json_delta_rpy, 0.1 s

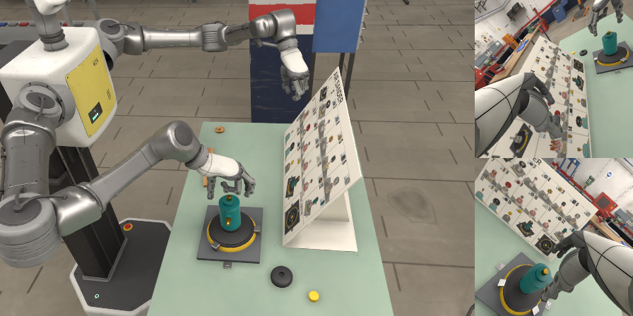R 579 -251 190, 3 1 -100, 98 18 3, 82, tips 10 2 136, 26 102 136, 7 99 135, -11 44 71. L 731 139 254, 0 0 -100, -54 84 0, 15, tips 16 -29 122, 18 -72 124, 7 -47 80, -11 -44 71. Base. Camera 729 -917 910, -13 74 -66, 99 14 -4

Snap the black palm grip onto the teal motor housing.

{"right": {"position": {"x": 8.9, "y": -7.7, "z": 0.5}, "grip": 0.77, "thumb": {"thumb_x": -0.1, "thumb_y": 2.3, "thumb_z": 0.2}, "middle": {"middle_x": 0.0, "middle_y": -2.0, "middle_z": -0.1}}}
